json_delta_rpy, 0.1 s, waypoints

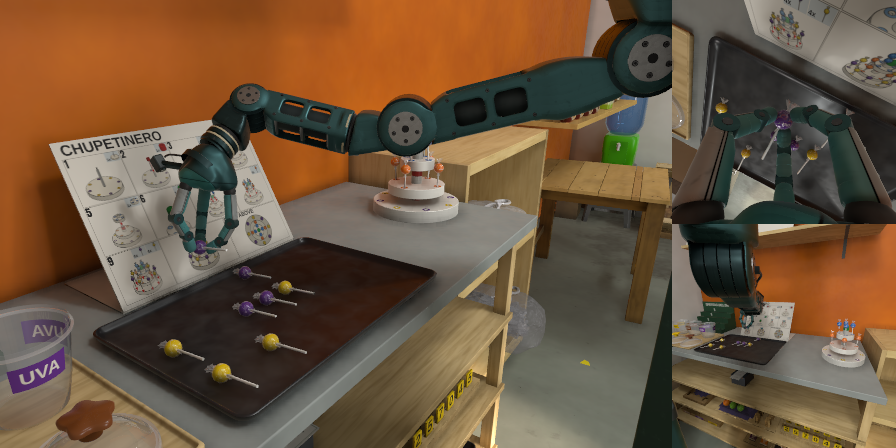R 456 544 926, -8 23 -97, 23 -94 -24, 18, tips 0 -18 152, 15 9 152, -15 9 152. Base. Camera -341 796 1237, 79 -51 -33, -55 -84 -1

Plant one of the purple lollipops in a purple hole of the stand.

{"arm": {"position": {"x": 0.1, "y": 0.1, "z": 8.2}, "rotation": {"roll": 0.0, "pitch": -0.6, "yaw": -0.5}, "grip": 0.03, "thumb": {"thumb_x": 0.0, "thumb_y": 9.0, "thumb_z": -4.0}, "index": {"index_x": -9.9, "index_y": -5.9, "index_z": -4.9}, "middle": {"middle_x": 9.0, "middle_y": -6.0, "middle_z": -5.0}}, "base": {"forward": -0.5, "left": 0.0, "turn_left": 0.0}}
